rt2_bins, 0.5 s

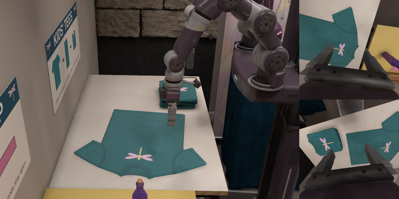R 338 -85 306, 0 0 -100, 0 100 0, 94. L 411 289 241, 0 0 -100, 0 100 0, 94. Base. Camera 426 1467 967, 5 -87 -49, -100 -7 2

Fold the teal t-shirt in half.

0 130 132 127 127 129 128 0 131 132 126 127 129 128 0 176 198 129
